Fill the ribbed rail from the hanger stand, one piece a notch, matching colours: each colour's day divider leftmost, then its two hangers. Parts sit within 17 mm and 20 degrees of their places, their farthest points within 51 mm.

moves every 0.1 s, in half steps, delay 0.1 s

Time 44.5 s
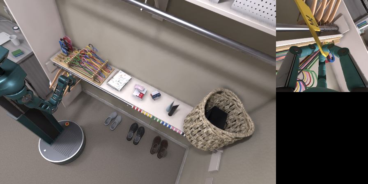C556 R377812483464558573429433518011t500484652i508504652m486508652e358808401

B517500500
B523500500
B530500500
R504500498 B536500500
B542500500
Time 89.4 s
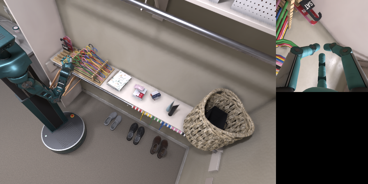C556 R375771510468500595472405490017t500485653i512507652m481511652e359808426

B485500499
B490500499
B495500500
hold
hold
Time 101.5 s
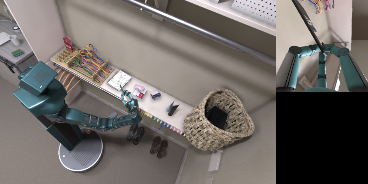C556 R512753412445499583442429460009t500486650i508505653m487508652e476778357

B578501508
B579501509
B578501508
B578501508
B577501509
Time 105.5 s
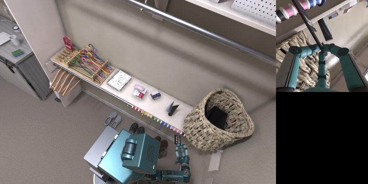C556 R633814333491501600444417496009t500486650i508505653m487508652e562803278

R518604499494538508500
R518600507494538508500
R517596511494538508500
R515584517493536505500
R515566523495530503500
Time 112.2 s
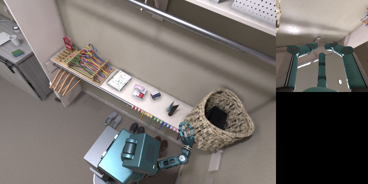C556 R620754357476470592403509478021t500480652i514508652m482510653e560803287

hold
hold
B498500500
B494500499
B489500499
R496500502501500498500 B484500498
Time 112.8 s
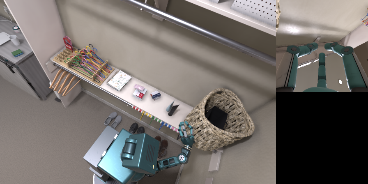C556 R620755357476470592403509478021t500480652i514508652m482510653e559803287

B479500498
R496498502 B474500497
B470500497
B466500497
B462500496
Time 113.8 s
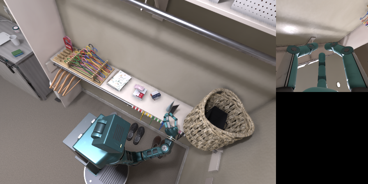C556 R590754374478470593402509480021t500480652i514508652m482510653e530803304

B439500494
B435501494
B433501493
B430501494
B429500495
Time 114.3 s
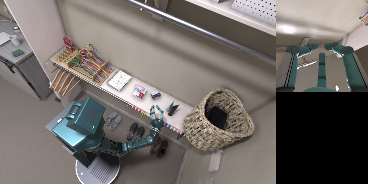C556 R564754389480470593402509483021t500480652i514508652m482510653e503803320

B427500494
B425501493
B423501492
B422501494
B422500494
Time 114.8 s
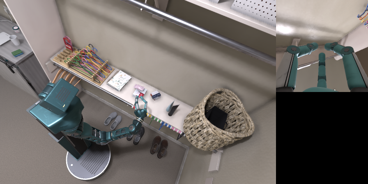C556 R534754408483470594402509485021t500480652i514508652m482510653e471803340

B421500493
B420501492
B420501492
B421501493
B422500494
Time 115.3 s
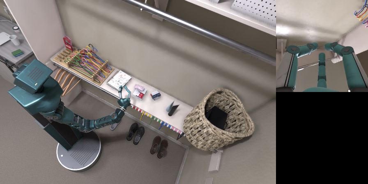C556 R502754429485470594401509487021t500480652i514508652m482510653e438803363

B422500493
B423500493
B425501492
B427501493
B429500494
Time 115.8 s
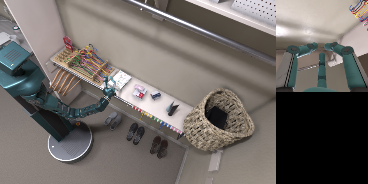C556 R471754450488470594401510490021t500480652i514508652m482510653e405803386

B430500495
B433500493
B436501493
B439500494
B442500495
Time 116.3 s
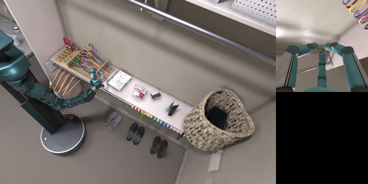C556 R445754469490470595401510492021t500480652i514508652m482510653e377803407

B446500496
B450500494
B453500495
B457500495
B461500496
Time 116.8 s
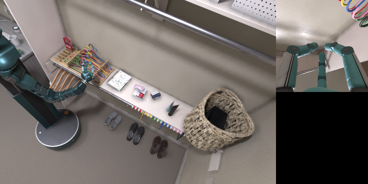C556 R425754484491470595401510494021t500480652i514508652m482510653e356803423

B466500497
B470500497
B474500497
B479500498
B484500499
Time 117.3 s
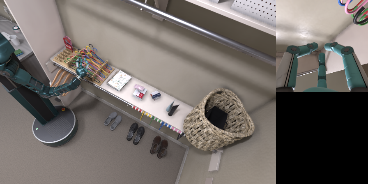C556 R414754493492470595401510495021t500480652i514508652m482510653e343803434

B489500499
B494500499
hold
hold
hold
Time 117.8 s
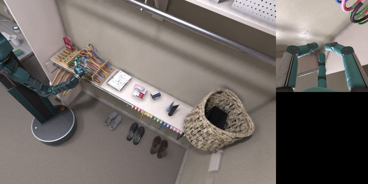C556 R411754495493470595401509495021t500480652i514508652m482510653e339803437

hold
R499500502
hold
hold
hold
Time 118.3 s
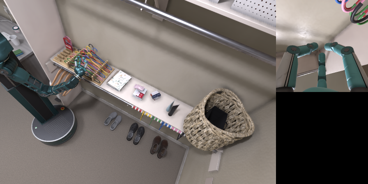C556 R411754495493470595401509495021t500480652i514508652m482510653e339803437

R497492516497496500500
R492482535496490502500
R485468560492482504500
R479458581487476507500
R474454592484474507500
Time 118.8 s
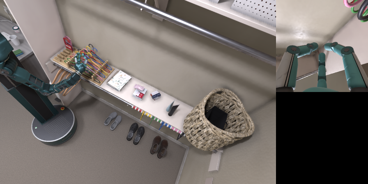C556 R409751502486472595401508488021t500480652i514508652m482510653e343801439

R471456597482476509500
R465460600484476510500
R461462602483478512500
R459470603482480513500
R456478603480480512500
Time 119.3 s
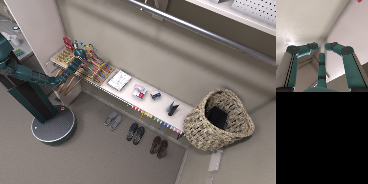C556 R400740530466485593407495465021t500480652i514508652m482510653e355792452

R454490602479482514500
R450496601479484514500
R448504600477484515500
R447512598475486516500
R448522594469488516500
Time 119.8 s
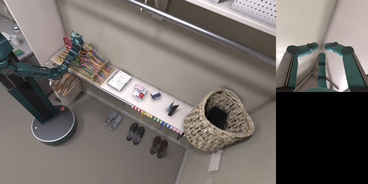C556 R386739556452497588415475453021t500480652i514508652m482510653e358782469

R450532588467488515500
R459542577466490514500
R467550566463492511500
R476554550461496510500
R481558539461496510500
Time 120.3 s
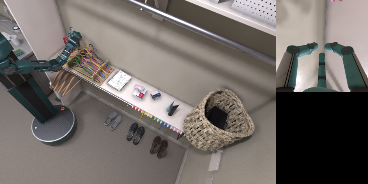C556 R375750576443516581424451457021t500480652i514508652m482510653e356772484

R486562530462496508500
R491566524461498507500
R493568515461498507500
R492568509462498506500
R493568502463498504500
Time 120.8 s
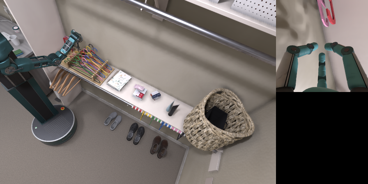C556 R372767582439538570430433475021t500480652i514508652m482510653e355763493

R493564499468500502500
R492552501479500501500
R490542502
R493524502
R497508500500500500500
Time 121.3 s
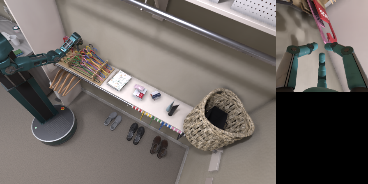C556 R370781583438549561431428488021t500480652i514508652m482510653e353758497

hold
hold
R495516503
R492532507
R488548508
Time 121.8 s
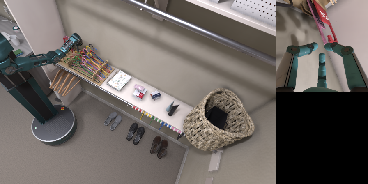C556 R369784583438549561431428488021t500480652i514508652m482510653e353759497

R488548508
R487544507
R487530510
R486518512
R483510512
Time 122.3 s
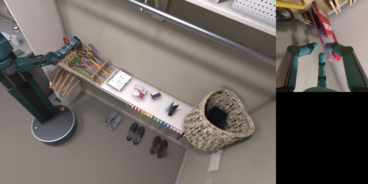C556 R366794586438549561431428488021t500480652i514508652m482510653e350763496

R481508511
R483506512
R484506510
R488506508
R493504505
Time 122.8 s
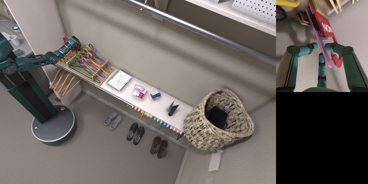C556 R362796589438549561431428488021t500480652i514508652m482510653e348764498

hold
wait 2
Rt500509501i493496500m506497501
hold
Rt500508500i492496499m507496500
Rt500506499i493496497m506497499
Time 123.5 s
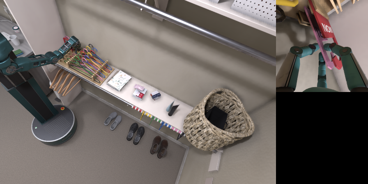C556 R361796589438549561431428488012t500486653i511506653m486508654e347764498

Rt500507498i489493495m509495497
Rt500509497i487493493m511494496
Rt500509495m512493494
Rm512493493
Rt500506495m509495494
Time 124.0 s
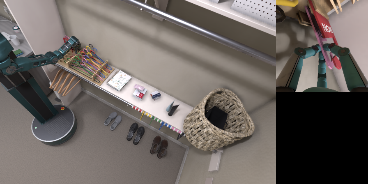C556 R361796589438549561431428488005t500491653i510506654m491505654e347764498

hold
hold
hold
R512492489
R526480477
R538456472
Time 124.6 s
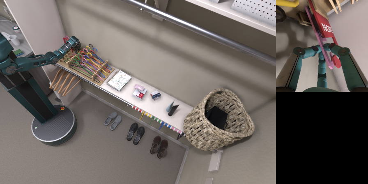C556 R362796588438549561431428488003t500492651i511506654m492504652e348764498

R540430473
R534406476
R528394481498500499500
R531392484498502496500
R541396484498504496500
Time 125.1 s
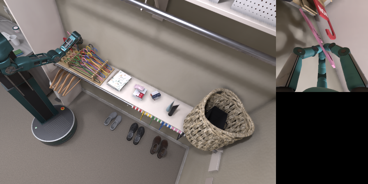C556 R372774582438550561431429489002t500492650i511506654m493504652e354757497

R553404481498508493500
R564408477496512489500
R572412471494514488500
R573416464494514488500
R572424455494512488500
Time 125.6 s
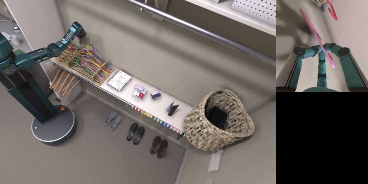C556 R388750576449557564424435497002t500492650i511506654m493504652e362738497

R574430446494514488500
R579438437494514488500
R576450431494514488500
R577460423493514489500
R575470419495514491500
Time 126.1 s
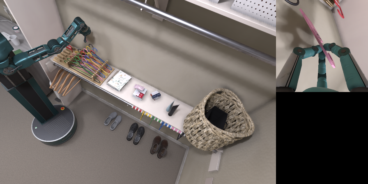C556 R406736563462564566419442509002t500492650i511506654m493504652e369722490

R573478412495512491500
R568488409492512491500
R565496406492512491500
R564504405493512492500
R559514401493512492500
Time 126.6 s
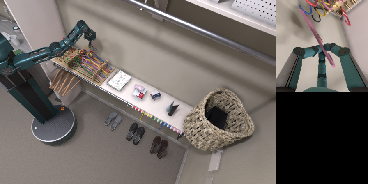C556 R426731538476571566416451523002t500492650i511506654m493504652e377718479

R555520400493512492500
R547528400492512494500
R543532399492512494500
R539538398493512492500
R534542397495512493500
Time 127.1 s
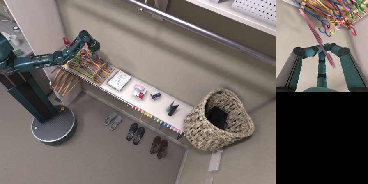C556 R440738512488576563416458535002t500492650i511506654m493504652e383727466

R527546399495512493500
R522548399494512495500
R516554400494514495500
R512556399495514493500
R505558401495514493500
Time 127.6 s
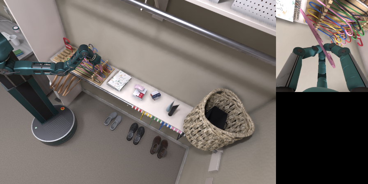C556 R446749488498579561418464545002t500492650i511506654m493504652e386742452

R499560402497516495500
R493560407497516495500
R489554414498514496500
R489542434498510496500
R491528457497508497500
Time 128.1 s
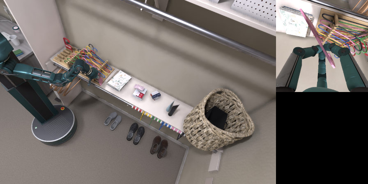C556 R446765462512581558424470557002t500492650i511506654m493504652e381760439

R495514481498504499500
hold
hold
hold
hold
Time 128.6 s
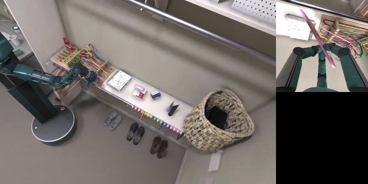C556 R445768458514581557425471560002t500492650i511506654m493504652e379765435

R498500499 B503500500
B507500501
B513500501
B518500502
B524500503
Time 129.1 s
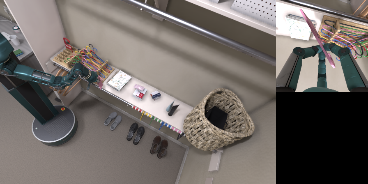C556 R447768456514581557425471559002t500492650i511506654m493504652e381765434

B528500504
B534500504
B538500504
B543500505
B547500506
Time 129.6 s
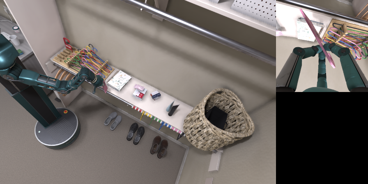C556 R460768447513581557424471559002t500492650i511506654m493504652e393765425

B552500506
B556500507
B560501507
B563501508
B566501506
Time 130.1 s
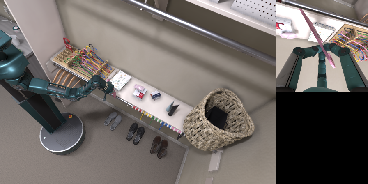C556 R482768433512581557423471556002t500492650i511506654m493504652e414765410

B569500506
B572500507
B574501508
B575501509
B577501508
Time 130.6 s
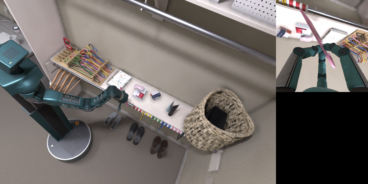C556 R510768414510581558421471554002t500492650i511506654m493504652e443765390

B577501507
B579501508
B579501508
B579500508
B578500508
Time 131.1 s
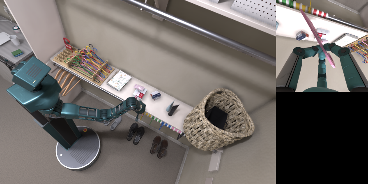C556 R542768395508581558420471552002t500492650i511506654m493504652e475765369

B578501508
B577501510
B575501508
B573500506
B570500507
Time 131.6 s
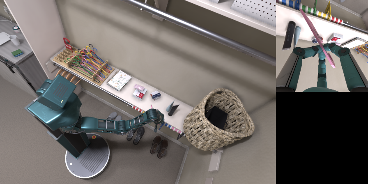C556 R574768377506581558418471550002t500492650i511506654m493504652e508765348

B567500507
B565501509
B562501508
B559500506
B554500504
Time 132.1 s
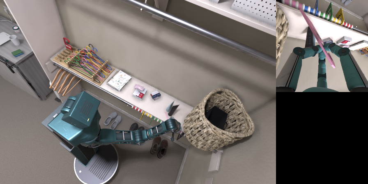C556 R599768364505581558417471547002t500492650i511506654m493504652e537765332

B551500505
B546500506
B542500505
B537500505
B532500504
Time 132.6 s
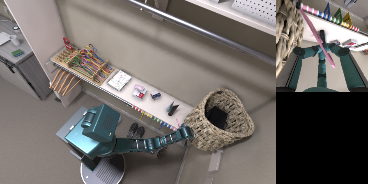C556 R622768352504581558416471546002t500492650i511506654m493504652e559765320

B527500503
B522500503
B516500502
B511500501
hold
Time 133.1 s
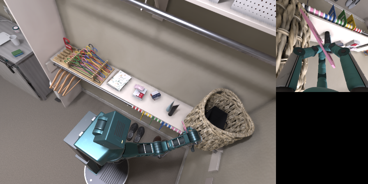C556 R632768347503581559416471545002t500492650i511506654m493504652e570765314

hold
hold
hold
hold
hold
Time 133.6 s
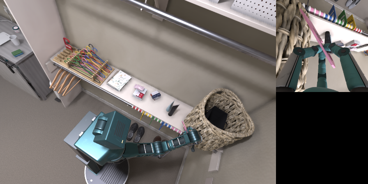C556 R632768347503581558416471545002t500492650i511506654m493504652e571765313

R503518500503504503500
R503540500506508505500
R504568498512512510500
R503590497516516513500
R501606496520520513500
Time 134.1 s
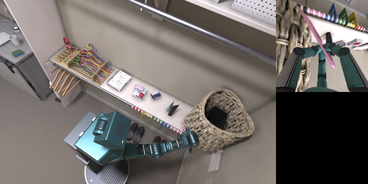C556 R633778347503578563420464548002t500492650i511506654m493504652e569769312

R497612497520522513500
R493614497520524516500
R487612497520524516500
R481610498520526513500
R476610498520526513500
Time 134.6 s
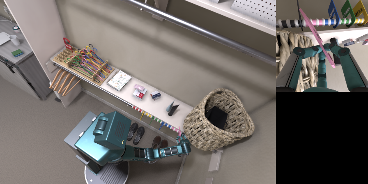C556 R632804347506567574435447554002t500492650i511506654m493504652e558785307

R471610497520528513500
R467610499520528513500
R464610500519528515500
R462606503519528515500
R461600504517528514500
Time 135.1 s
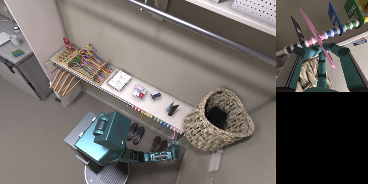C556 R624835347519554582459428556002t500492650i511506654m493504652e542798304

R467588509517526511500
R490554528511516506500
R516520547503506503500
R532500556
R530500555
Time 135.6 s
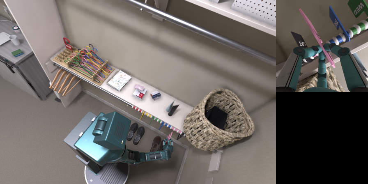C556 R621849354528547584472420554002t500492650i511506654m493504652e534802305

R525500548
R521498540
R521498535
R519498533
R519500533
